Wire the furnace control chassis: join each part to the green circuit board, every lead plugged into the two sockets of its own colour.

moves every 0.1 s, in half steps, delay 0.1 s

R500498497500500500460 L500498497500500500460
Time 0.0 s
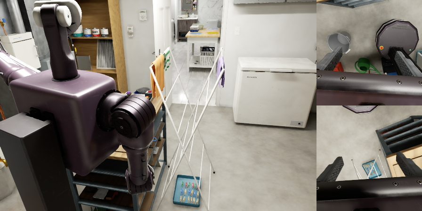C525 R456669486500600500413500549110e476645403 L370660497500600499587500450110e323537474

R500498497500500500460 L496496493497500503460
R500500497500500500460 L490494487492500509460
L484492479486502514500
L477490475482502519460
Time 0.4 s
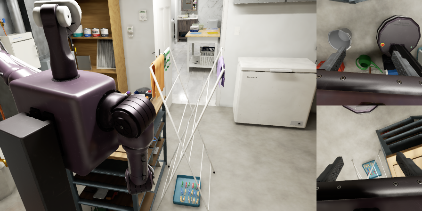C525 R456669486500600500413500549096e476645403 L368659495494600493587502450082e324538476

R503498497500500500460 L474488472479502521460
R503498497500500500460 L474486472479502524462
R500498497501500501462 L473486471479502521500e520520537
L473488471479502521500e532498539
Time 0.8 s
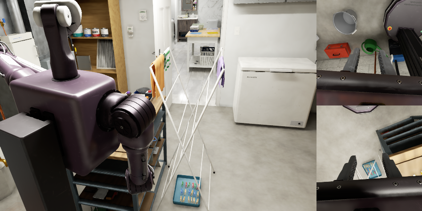C525 R456669486500600500413500549046e476645403 L363657490480596480585507448031e325542481

L474488472479502521500e543488542
L477488472480502520500e551482542
L480490478483502517500e550480535
L484492482487500513500e541484526
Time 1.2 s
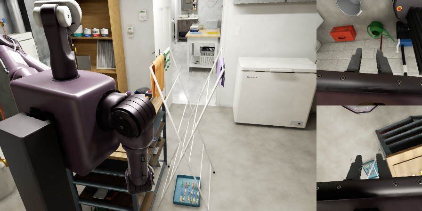C525 R456669486500600500413500549029e476645403 L358654484466587465583511445029e333540490

L493496487493500507500e526492517
R500498497 L497498494e513494507
L499498496e504500501
hold
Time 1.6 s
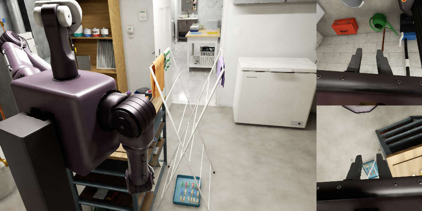C525 R456669486500600500413500549029e476645403 L356654483462584461582512445029e339537493

hold
hold
hold
R501498496 L501498496
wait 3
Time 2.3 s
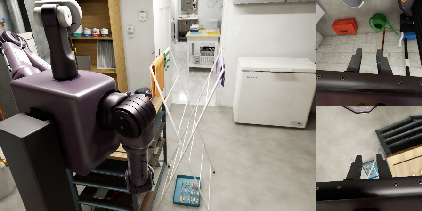C525 R456669486500600500413500549029e476645402 L356654482462584462582512445029e339537493

hold
L501498499
L504500504504498499500
L506504511508498494500e482510490
R501498496 L510508518511498491500e472514486
L513512524517496489500e470516482
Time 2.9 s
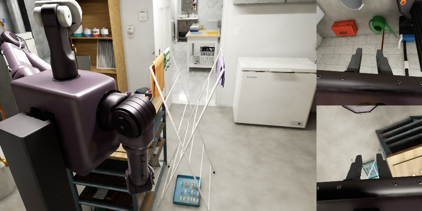C525 R457669486500600500413500549029e476645402 L357654485465587465583512446029e335539491

L519512530521494487500e467520479
L526512537522494486500e460528478
L533514544525494483500e459538476
L540514548527494481500e459546476
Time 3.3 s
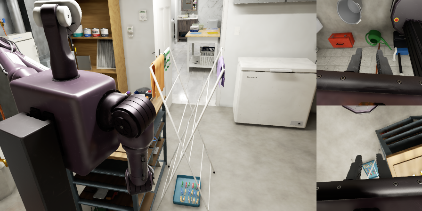C525 R456669485500600500413500549029e476645402 L361657491474593475586512451029e329542487

L547512549528496480500e460554478
L557510553529496478500e464562482
L567506557531498477500e470568488
L576498557531498477500e479572493
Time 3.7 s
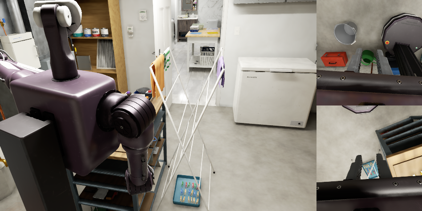C525 R456669486500600500413500549029e476645402 L373661505491600498590508457029e319558482

L583492559531500477500e490572502
L588484556531502477500e499568510
L592476554531502480500e507570515
Re501496504 L594468550531502480500e516564521
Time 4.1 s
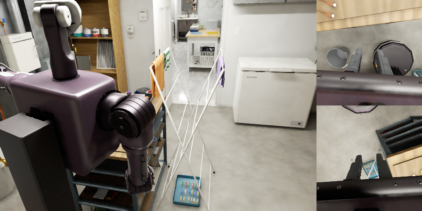C525 R457669486500600500413500549029e476646402 L388659517506598519591503458029e318569482

L591462547530504481500e521554524
L592454543528506483500e527548529
L584452535525506483500e529538525
L577454528524506484500e529530522
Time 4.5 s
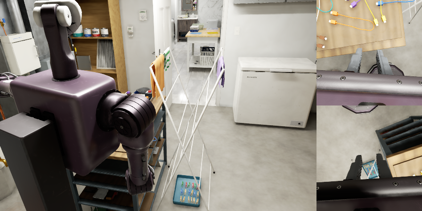C525 R457669486500600500413500549029e476645402 L410650530521589541589500455029e324584489

L567456521523506488500e530524524
L557458516518504490500e529516522
L545464511514504491500e523512517
L533472507510502496500e517506517
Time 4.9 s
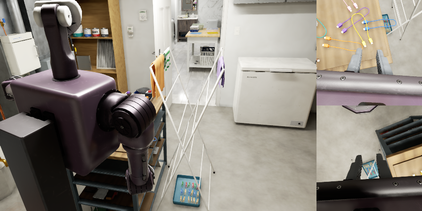C525 R457669486500600500413500549029e476645402 L423642535529580552588500452029e329588493

L518484501506502497500e511504508
L510492498e503502503
hold
hold
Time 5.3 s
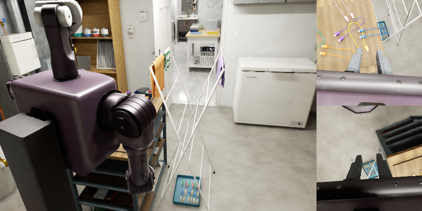C525 R457669486500600500413500549029e476645402 L428638536532577555587500450029e331589495

hold
L500498497
B500500497
B501500490
B502500480
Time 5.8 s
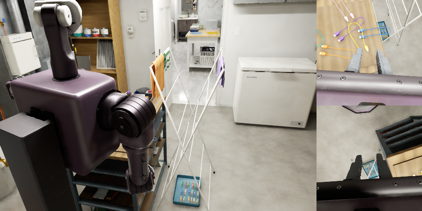C525 R457669485500600500413500550029e476645402 L428638536532577555587500450029e332589496

B503500470
B504500461
B505500453
B506500445
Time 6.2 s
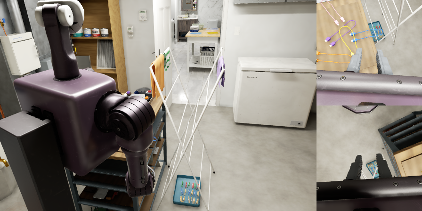C525 R466669483500600500419500558029e477645397 L443638536538577552581500441029e345589507

B507499439
B507499433
B507499429
B508500425
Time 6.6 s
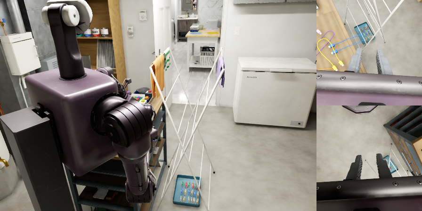C525 R484669475500600500432500573029e477645388 L471638532547577543568500427029e370589523

B508500422
B508499420
B508499420
B509499421
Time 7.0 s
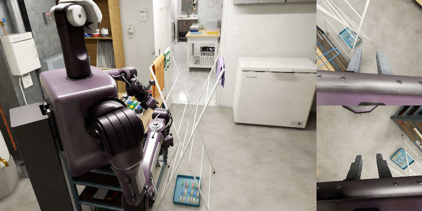C525 R500669463500600500448500586029e476645380 L499638521555577533551499414029e395589532

L500496494501500499500 B508499424
B508499426
B507500430
B506500436
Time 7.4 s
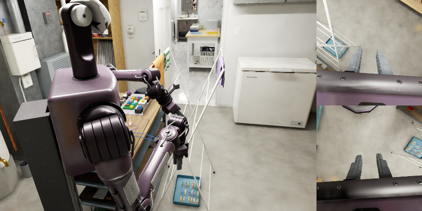C525 R515669445500600500470500595029e472645371 L528638502561577519530500405029e430589538

L496498499 B506500442
B506500449
B505500457
B503499466
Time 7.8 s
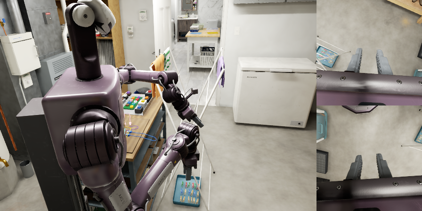C525 R524669428500600500489500599029e467645363 L548638481564577507510500401029e460588536

B502500475
B502500484
B501500493
hold
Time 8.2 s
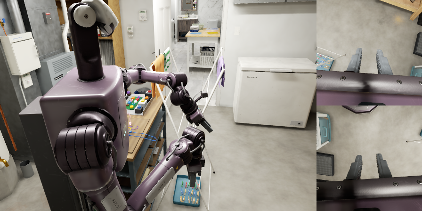C525 R526669422500600501496499600029e466645362 L554638473564577502504500400029e468588534

hold
hold
hold
hold
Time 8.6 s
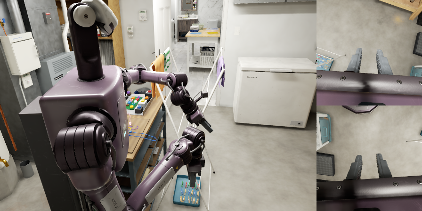C525 R526669422500600500496500600029e466645362 L554638474564577502504500400029e468588534

B501500500
B503499500
B507498500
B512497499
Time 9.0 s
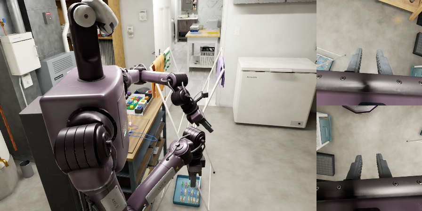C525 R527669422500600500496500600029e467645361 L555638473564576502504500400029e469589534

B517497499
B521496499
B525495500
B528494499
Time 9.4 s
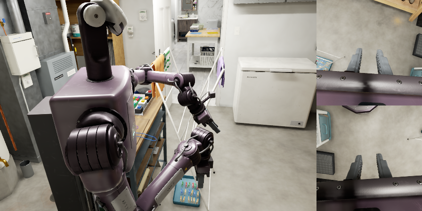C525 R535669420500600500496500600029e473645360 L563638472564577502503500400029e476589532

B531493499
B534492499
B538492499
B541491498
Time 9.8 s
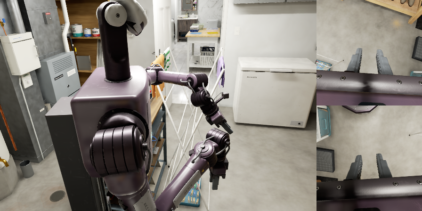C525 R549669417500600500497500600029e487645358 L577638469564576502503500400029e490589530

B544491498
B547490499
B549490499
B550489498
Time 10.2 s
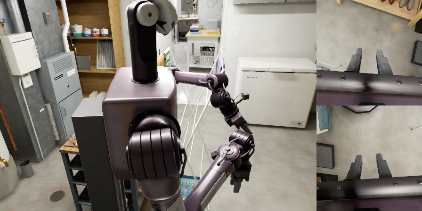C525 R573669413500600500497500600029e511645353 L601638464564577501503500400029e515589525

B552489498
B554488498
B555488498
B555488498
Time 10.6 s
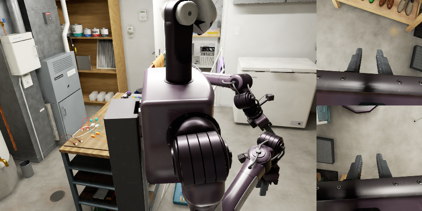C525 R593669408500600500498500600029e529645350 L621638459564577501502500400029e534589522

B556488498
B556488498
B556488498
B555488499
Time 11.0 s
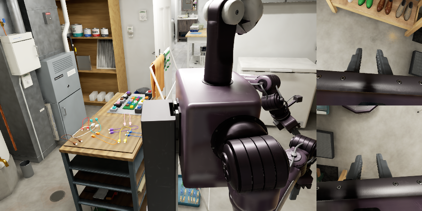C525 R621669402500600500498500600029e559645343 L650638453564577501501500400029e565588516

B554488499
B553489498
B552489498
B550489498
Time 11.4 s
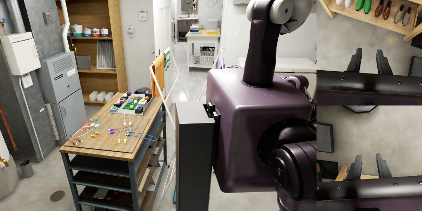C525 R645669397500600500499500600029e583645339 L674638448564577500501500400029e590588511

B548490499
B545491499
B542491499
B540491498
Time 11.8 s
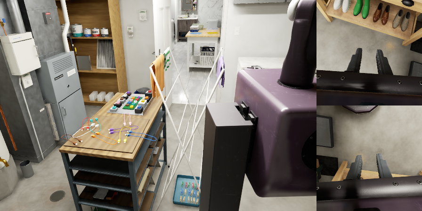C525 R663669393500600500499500600029e598645335 L692638444564577500501500400029e606588508

B537492498
B533493499
B530494499
B526494499
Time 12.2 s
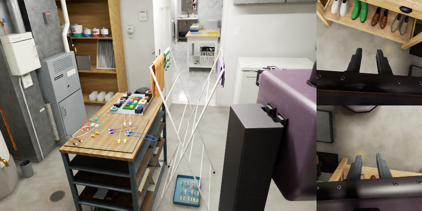C525 R681669389500600500500500600029e618645331 L710638440564577500500500400029e626588503

B522495499
B518496500
B514497500
B510498500
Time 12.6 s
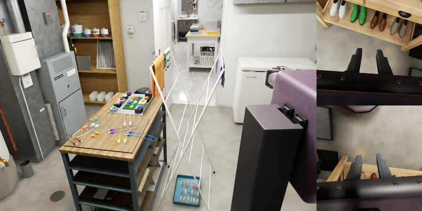C525 R689669387500600500500500600029e626645329 L718638438564577500500500400029e634588501

B506499500
hold
B502501500
B504504501
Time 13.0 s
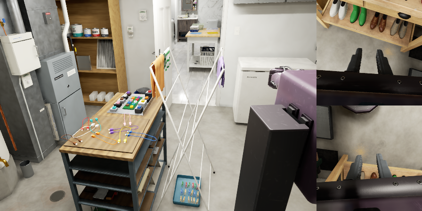C525 R690669387500600500500500600029e628645329 L720638437564577500500500400029e636588501

B507506503
B509509504
B512511505
B515513505
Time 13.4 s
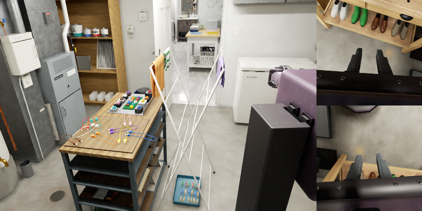C525 R693669391500600500499500600029e631645332 L722638441564577500501500400029e638588504

B517515506
B519518507
B521520509
B523521510
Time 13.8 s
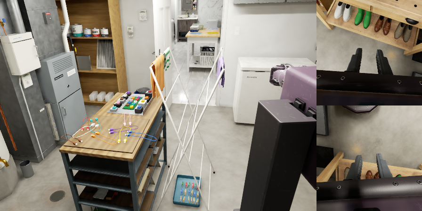C525 R702669402500600501497499600029e641645342 L730638453564577502503500400029e644588514

B526523510
B528526511
B530529512
B532530513
